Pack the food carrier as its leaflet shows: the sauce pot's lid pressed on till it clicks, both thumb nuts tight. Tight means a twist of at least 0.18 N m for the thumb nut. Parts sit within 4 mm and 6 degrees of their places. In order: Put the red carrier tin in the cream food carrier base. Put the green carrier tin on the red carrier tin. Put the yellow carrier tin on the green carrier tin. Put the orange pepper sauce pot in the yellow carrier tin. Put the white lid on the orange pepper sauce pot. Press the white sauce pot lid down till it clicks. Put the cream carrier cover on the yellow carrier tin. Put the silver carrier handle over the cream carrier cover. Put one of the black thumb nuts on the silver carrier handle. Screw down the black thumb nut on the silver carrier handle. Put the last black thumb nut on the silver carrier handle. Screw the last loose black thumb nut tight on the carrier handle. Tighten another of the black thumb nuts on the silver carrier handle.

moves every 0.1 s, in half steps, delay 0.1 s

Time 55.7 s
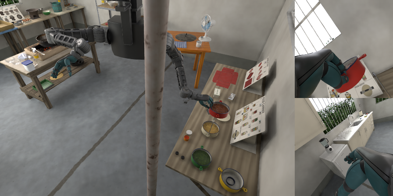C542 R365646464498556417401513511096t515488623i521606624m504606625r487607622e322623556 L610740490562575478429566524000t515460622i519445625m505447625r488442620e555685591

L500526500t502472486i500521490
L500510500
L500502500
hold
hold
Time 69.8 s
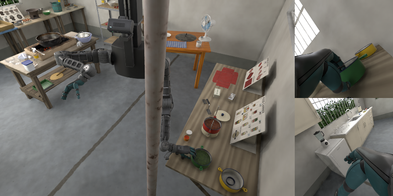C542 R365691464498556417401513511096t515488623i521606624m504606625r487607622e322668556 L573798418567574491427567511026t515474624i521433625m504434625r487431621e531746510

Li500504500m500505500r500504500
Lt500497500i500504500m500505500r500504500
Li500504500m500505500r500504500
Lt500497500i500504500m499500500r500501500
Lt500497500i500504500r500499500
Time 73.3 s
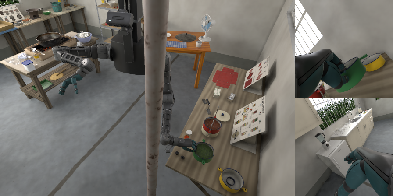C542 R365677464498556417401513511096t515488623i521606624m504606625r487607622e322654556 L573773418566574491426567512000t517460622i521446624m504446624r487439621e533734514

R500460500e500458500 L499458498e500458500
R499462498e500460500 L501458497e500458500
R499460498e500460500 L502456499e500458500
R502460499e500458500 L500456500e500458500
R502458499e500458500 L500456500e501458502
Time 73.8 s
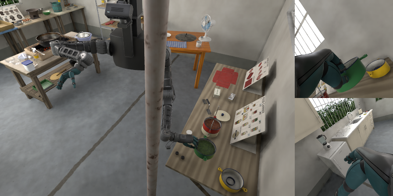C542 R365666464498556417401513511096t515488623i521606624m504606625r487607622e322643556 L573762418566574491426567511000t517460622i521446624m504446624r487439621e533723514

R500458500e500458500 L500456500e500458500
R500456500e500458500 L499454498e500458500
R500460500e500458500 L499456498e500458500
R502460499e500460500 L499456498t500473486m501503498e500458500
R502458499e500460500 L500454500e503458501
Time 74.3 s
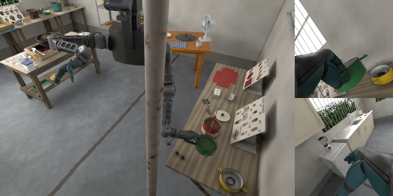C542 R365654464498556417401513511096t515488623i521606624m504606625r487607622e322632556 L573750418566574491426567512000t517460622i522446624m504446624r487439621e533712514

R502460499e500458500 L500456500e500458500
R499460498e500458500 L500456500e500458500
R499460498e500460500 L499458498e500458500
R500460500e500460500 L501456497e500458500
R500460500e500458500 L502456499e500458500
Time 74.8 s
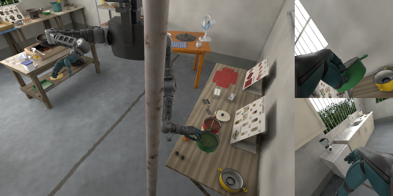C542 R365644464498556417401513511096t515488623i521606624m504606625r487607622e322621556 L573740418566574491426567512000t517460622i522446624m505445624r487438621e533701514

R500456500e500458500 L500454500t499474487r501505498e501458502
R500458500e500458500 L500456500e500458500
R500458500e500458500 L499456498e500458500
R502460499e500460500 L499458498e500458500
R502460499e500460500 L500456500e500460500
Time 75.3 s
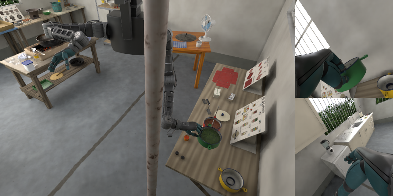C542 R365633464498556417401513511096t515488623i521606624m504606625r487607622e322610556 L573729418566574491426567512000t516460622i522446624m505445624r488438621e533690514

R500462500e500460500 L500458500e501460502
R499466498e500462500 L500462500e500460500
R499472498e500464500 L499470498e499460496
R502482499e500476500 L499478498e499472498
L500488500e500488500
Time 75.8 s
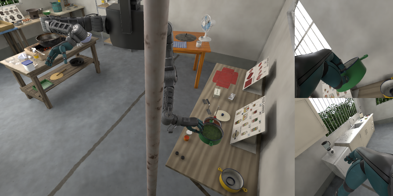C542 R365624464498556417401513511096t515488623i521606624m504606625r487607622e322600556 L573720418566574491426567511000t516460622i522446624m505445624r488438621e533680514

hold
R500498500
hold
hold
L511496522499502496500
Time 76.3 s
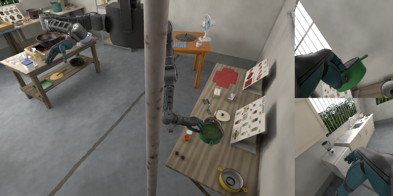C542 R365624464498556417401513511096t515488623i521606624m504606625r487607622e322600556 L573719418566574491426567512000t516460622i522446624m505445624r488438621e533680514

L524496547501506496500
L538500576503508497500
L543498587503510497500
L547498592503512497500
L548502594503512497500
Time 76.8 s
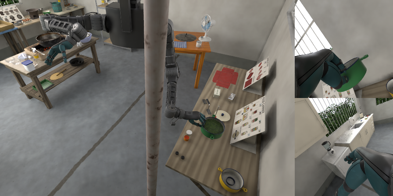C542 R365624464498556417401513511096t515488623i521606624m504606625r487607622e322600556 L582720437565574487428567519000t516460622i522446624m505445624r488438621e544683537

L548506594503510497500t500475487m499503499r500506497
L548510594503510497500
L547514592503510497500e544468597
L547518592503512497500e543462591
L546524590503512495500e536458585
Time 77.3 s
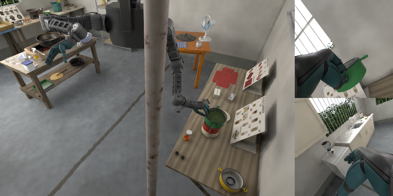C542 R365624464498556417401513511096t515488623i521606624m504606625r487607622e322600556 L594723460564575483430566527000t516460622i522446624m504445624r488438620e555677564

L544528591503510497500e530456579
L546530590503510497500e527454571
L546532588503510497500e525454563
L541538581503508497500
L534542565503506497500
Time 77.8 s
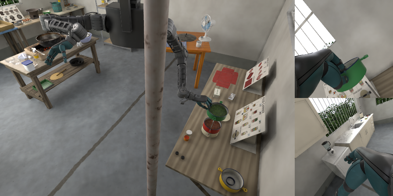C542 R365624464498556417401513511096t515488623i521606624m504606625r487607622e322600556 L606732484563575479434566536000t516460622i522446624m504445624r488438620e562665582

L521546537501504497500
L507542515
L500526500
L500510500
hold
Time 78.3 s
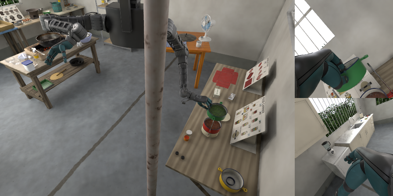C542 R365624464498556417401513511096t515488623i521606624m504606625r487607622e322600556 L610742490563575479435565539000t516460622i522446624m504445624r488438620e562666582

L500498500
hold
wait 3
Lt500475488i498518491
L502494499
hold
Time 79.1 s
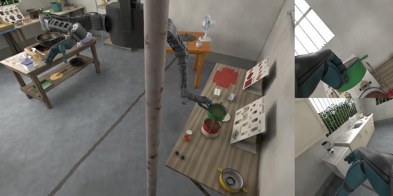C542 R365624464498556417401513511096t515488623i521606624m504606625r487607622e322600556 L610742490563575479435565539000t516460622i521446624m504445624r488438620e562666582

hold
hold
L501506504492496501500
L502516508484492503500
L502524508486492502500
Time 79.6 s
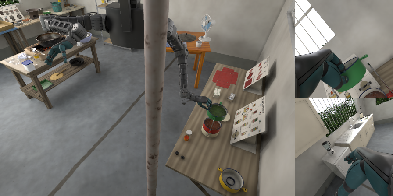C542 R365624464498556417401513511096t515488623i521606624m504606625r487607622e322600556 L610744491562575477433566533000t516460622i521446624m504445624r488438620e560667581

L502524506489496499500
L503514503493498498500
L501506502
hold
hold
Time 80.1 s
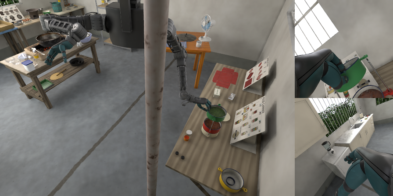C542 R365624464498556417401513511096t515488623i521606624m504606625r487607622e322600556 L610748492562574474431567529000t516460622i521446624m504445624r488438620e559669579

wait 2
L500498500
L499500498t500476489i499519490
L499504498
L500506500
L500506500
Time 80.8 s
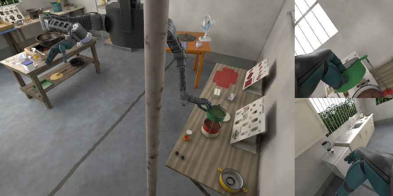C542 R365624464498556417401513511096t515488623i521606624m504606625r487607622e322600556 L610749492562574474431567529000t515461622i520446624m504445624r488439620e558670578

L500506500
L500508500
hold
L500500500
hold
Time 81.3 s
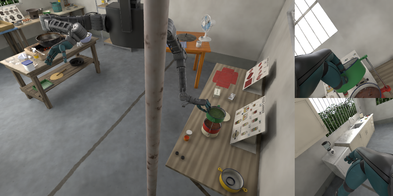C542 R365624464498556417401513511096t515488623i521606624m504606625r487607622e322600556 L610751492562574474431567529000t515461622i519446624m504445624r488439620e558670577

hold
hold
L500518500
L502542499
L500558500501500497500
L502560499
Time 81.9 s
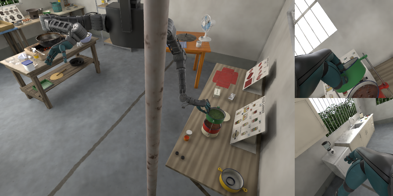C542 R365624464498556417401513511096t515488623i521606624m504606625r487607622e322600556 L610759492562574474432567529000t515461622i519446624m504445624r488439620e556674572

L502558499
L502550499
L503534501
L503520501
hold
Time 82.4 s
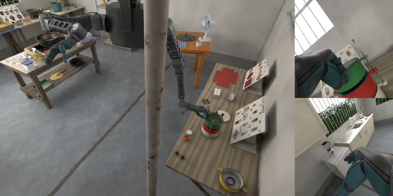C542 R365624464498556417401513511096t515488623i521606624m504606625r487607622e322600556 L610771491562574474432567530000t515461622i520446624m504445624r488439620e553678561

hold
hold
L503500501500500500500t501487495i500510496m500501500r500503499
Lt500499500i500501500m500501500r500501500
Lt500502500i500498500m500498500r500498500
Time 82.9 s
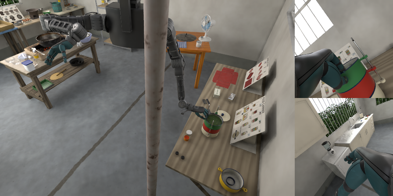C542 R365624464498556417401513511096t515488623i521606624m504606625r487607622e322600556 L610772491561575474431566530001t515462623i519445624m503445624r488438620e553678561

Lt500504500i500496500m500495500r500496500
Lt500511500i500489500m500487500r500493500
Lt500516501i501484501m500485501r500486501
Lt500514501i501488501r500491501
Lt500506501r500498501
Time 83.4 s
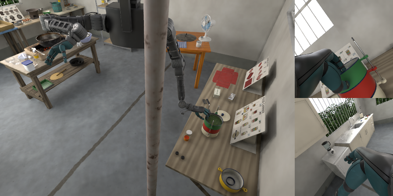C542 R365624464498556417401513511096t515488623i521606624m504606625r487607622e322600556 L610772491562575474432567530035t515479624i520429625m503429625r488425621e553678561

hold
hold
L497486499
L496460499m501499500
L484442508
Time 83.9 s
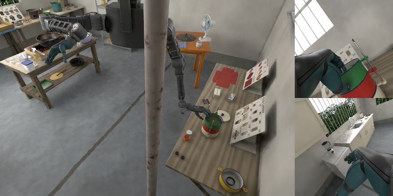C542 R365624464498556417401513511096t515488623i521606624m504606625r487607622e322600556 L610768491562575475432567530036t515479624i520428625m504428625r488428622e554677565

L458436518
L440442524e497474568
L442456523
L459474518
L479490507
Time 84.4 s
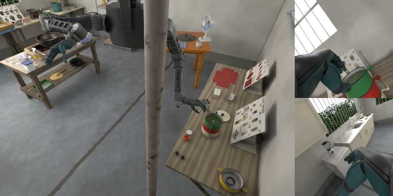C542 R365624464498556417401513511096t515488623i521606624m504606625r487607622e322600556 L598755496562575475431566529036t515479624i520428625m504428625r488428622e553671580

hold
hold
L500500500
L501490489t500497500i501501500
L505472469t501491499i500505500m500502500
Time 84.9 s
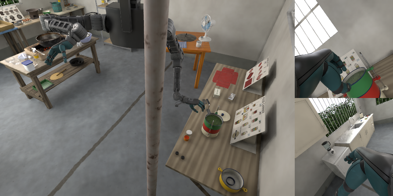C542 R365624464498556417401513511096t515488623i521606624m504606625r487607622e322600556 L597754496562575475431567529035t515478624i521428625m504428625r488428622e553671580

L508454447501500502500t500496500i500502500m500501500
L510438429501498502500t500502500i500499500
L512428420501498502500
L511426417501498502500
L511426417501498504500
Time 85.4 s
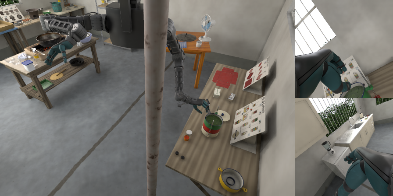C542 R365624464498556417401513511096t515488623i521606624m504606625r487607622e322600556 L600738478561576476430565529033t515477624i521429625m504429625r488428622e555673576

L513428418501496504500e515510457
L513426418e517510450
L513426418501498502500e515510444
L511428417501498502500e513510437
L512430416501496502500e511510431
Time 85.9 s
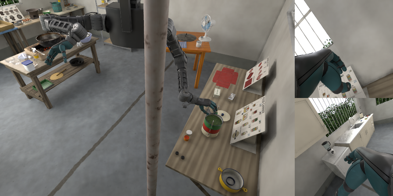C542 R365624464498556417401513511096t515488623i521606624m504606625r487607622e322600556 L603719456559578479427563528034t515477624i521429625m504429625r488428622e559675562

L514432413
L514434413501498502500
L515436411501498504500
L514438409501496504500
L514442409e506490403
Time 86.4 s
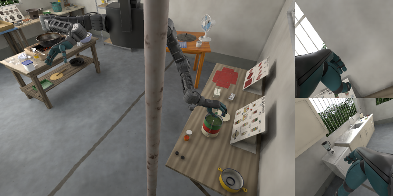C542 R365624464498556417401513511096t515488623i521606624m504606625r487607622e322600556 L607700429558580482425560526034t515477624i521429625m504429625r488428622e560677539

L514444407501498502500e506482403
L516446406501498502500
L515448405499496504500
L515450405
L515450405501498502500
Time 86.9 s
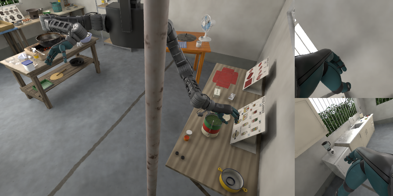C542 R365624464498556417401513511096t515488623i521606624m504606625r487607622e322600556 L611688406556581483423559524034t515477624i521429625m504429625r488428622e559670512

L516452406501498502500
L517452404499498504500
L514458415499498504500
L509466432501498502500
L505482458
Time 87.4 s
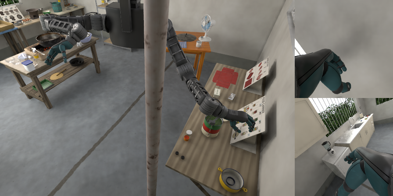C542 R365624464498556417401513511096t515488623i521606624m504606625r487607622e322600556 L615675382555582486421557523034t515477624i521429625m504429625r488428622e554653487

L502492480
hold
hold
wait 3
L500502500
hold
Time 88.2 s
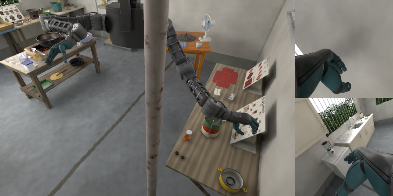C542 R365624464498556417401513511096t515488623i521606624m504606625r487607622e322600556 L615675381555582485421557523034t515477624i521429625m504429625r488428622e553651484

L498502501
hold
hold
hold
R500504500 L500504500
R500510500e500510500 L500510500e502506499
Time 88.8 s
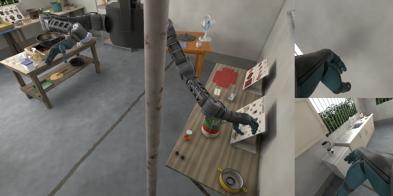C542 R365624464498556417401513511096t515488623i521606624m504606625r487607622e322600556 L615675381555582485421557523034t515477624i521429625m504429625r488428622e553651484

R500516500e500518500 L500516500e502516499
R500522500e500524500 L500522500e502524499
R500528500e500528500 L500528500e502530499
R500534500e500536500 L502534499e502536499
R500540500e500542500 L502540499e500542500
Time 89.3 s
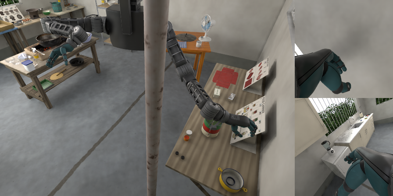C542 R365631464498556417401513511096t515488623i521606624m504606625r487607622e322607556 L615682381555582485421557523034t515477624i521429625m504429625r488428622e553658484

R500548500e500546500 L500546500e500544500
R500552500e500546500 L500552500e498544501
R500552500e500546500 L500552500e498544501
R500548500e500546500 L500548500e500544500
R500546500e500544500 L500546500e500544500
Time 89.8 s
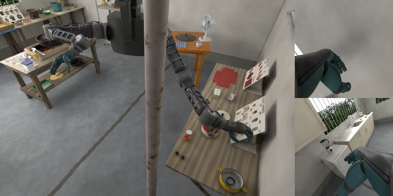C542 R365643464498556417401513511096t515488623i521606624m504606625r487607622e322620556 L615694381555582485421557523034t515477624i521429625m504429625r488428622e553669484

R500544500e500542500 L500544500e500544500
R500544500e500544500 L500546500e500544500
R500542500e500544500 L500542500e500544500
R500542500e500544500 L500542500e500544500
R500542500e500544500 L500542500e500544500
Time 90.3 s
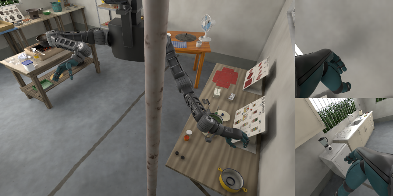C542 R365655464498556417401513511096t515488623i521606624m504606625r487607622e322631556 L615706381555582485421557523034t515477624i521429625m504429625r488428622e553681484

R500546500e500544500 L500546500e500544500
R500544500e500544500 L500542500e500544500
R500544500e500544500 L500544500e500544500
R500542500e500544500 L500542500e500544500
R500544500e500544500 L500544500e500544500
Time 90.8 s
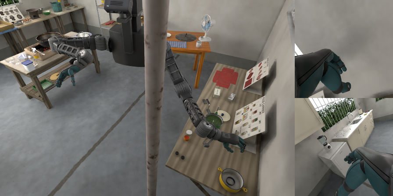C542 R365668464498556417401513511096t515488623i521606624m504606625r487607622e322643556 L615719381555582485421557523034t515477624i521429625m504429625r488428622e553693484

R500542500e500544500 L500542500e500544500
R500544500e500544500 L500546500e500544500
R500544500e500544500 L500544500e500544500
R500546500e500544500 L500544500e500544500
R500542500e500544500 L500542500e500544500
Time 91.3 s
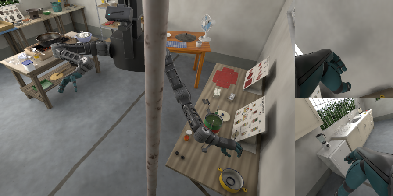C542 R365680464498556417401513511096t515488623i521606624m504606625r487607622e322655556 L615731381555582485421557523034t515477624i521429625m504429625r488428622e553705484

R500544500e500544500 L500544500e500544500
R500542500e500542500 L500542500e500544500
R500544500e500542500 L500544500e500544500
R500544500e500544500 L500544500e500544500
R500544500e500546500 L500546500e500544500
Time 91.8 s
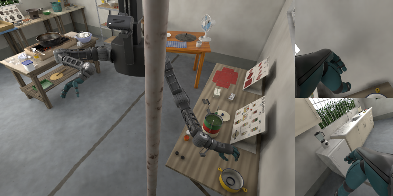C542 R365691464498556417401513511096t515488623i521606624m504606625r487607622e322667556 L615743381555582485421557523034t515477624i521429625m504429625r488428622e553717484

R500544500e500544500 L500544500e500544500
R500544500e500544500 L500542500e500544500
R500542500e500544500 L500542500e500544500
R500542500e500544500 L500544500e500544500
R500544500e500544500 L500544500e500544500
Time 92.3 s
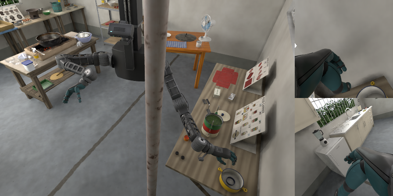C542 R365702464498556417401513511096t515488623i521606624m504606625r487607622e322679556 L615753381555582485421557523034t515477624i521429625m504429625r488428622e553728484

R500546500e500544500 L500546500e500544500
R500544500e500544500 L500544500e500544500
R500544500e500544500 L500544500e500544500
R500544500e500544500 L500542500e500544500
R500542500e500542500 L500542500e500544500
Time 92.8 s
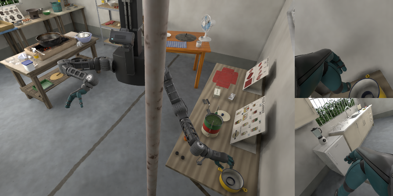C542 R365714464498556417401513511096t515488623i521606624m504606625r487607622e322690556 L615765381555582485421557523034t515477624i521429625m504429625r488428622e553740484

R500538500e500542500 L500538500e500542500
R500532500e500540500 L500534500e502540499
R500526500e500532500 L500526500e503536501
R500520500e500522500 L500518500e500524500
R500514500e500514500 L500512500e500514500
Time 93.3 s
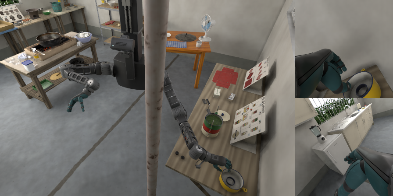C542 R365722464498556417401513511096t515488623i521606624m504606625r487607622e322699556 L615774381555582485421557523034t515477624i521429625m504429625r488428622e553750484

hold
L500504500
hold
hold
hold
R500504500 L500504500
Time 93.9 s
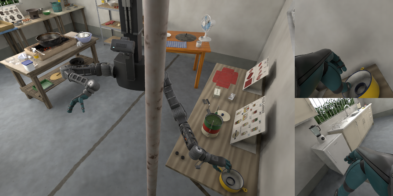C542 R365724464498556417401513511096t515488623i521606624m504606625r487607622e322700556 L615775381555582485421557523034t515477624i521429625m504429625r488428622e553751484

R500516500e500516500 L500516500e500514500
R500532500e500532500 L500532500e500532500
R501542502e500542500 L500544500e500544500
R500540500e500542500 L500542500e500544500
R500532500e500534500 L500530500e500534500
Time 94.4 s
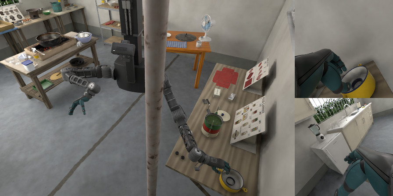C542 R365733464498556417401513511096t515488623i521606624m504606625r487607622e322708556 L615784381555582485421557523034t515477624i521429625m504429625r488428622e553759484

hold
R500504500 L500502500
hold
hold
hold
L499524498
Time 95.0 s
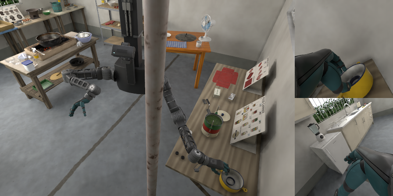C542 R365734464498556417401513511096t515488623i521606624m504606625r487607622e322710556 L615785381555582485421557523034t515477624i521429625m504429625r488428622e553760484

L501544496
L501554496
L501550497501500502500
L502540499
L500528500
